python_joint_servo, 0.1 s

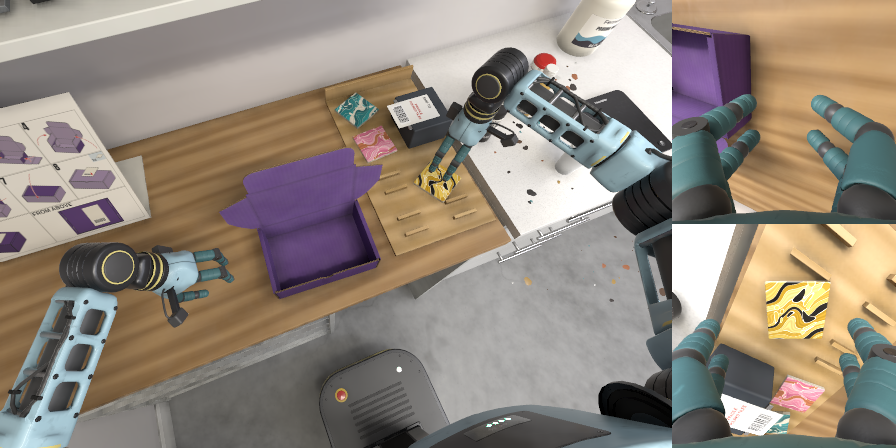R joints 75 46 -73 72 78 -93 -96, 568 -313 1012, 0 0 -100, -50 86 0, 110, tips 19 -63 132, 19 63 131, -19 63 131, -19 -63 131. L joints 62 65 -66 95 98 -78 -61, 489 272 1004, 2 -37 -93, -4 93 -37, 46, tips 18 31 131, 19 -31 131, -19 -31 131, -19 31 131. Torso joints 784. Base. Camera 261 107 1638, 36 -15 -92, -37 -93 1
right.servo_j([1.309, 0.795, -1.271, 1.250, 1.362, -1.615, -1.676])
right.gripper.move(0.110)
right.move_thumb(0.019, -0.063, 0.132)
right.move_index(0.019, 0.063, 0.131)
right.move_middle(-0.019, 0.063, 0.131)
right.move_ring(-0.019, -0.063, 0.131)
left.servo_j([1.090, 1.128, -1.154, 1.658, 1.703, -1.369, -1.070])
left.gripper.move(0.046)
left.move_thumb(0.018, 0.031, 0.131)
left.move_index(0.019, -0.031, 0.131)
left.move_middle(-0.019, -0.031, 0.131)
left.move_ring(-0.019, 0.031, 0.131)
torso.move(0.784)
base.move(0.000, 0.000, 0.000)

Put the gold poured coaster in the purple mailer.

right.servo_j([1.280, 0.791, -1.279, 1.257, 1.351, -1.583, -1.664])
left.servo_j([1.091, 1.127, -1.155, 1.656, 1.703, -1.372, -1.070])
left.move_thumb(0.019, 0.031, 0.131)
left.move_middle(-0.019, -0.032, 0.131)
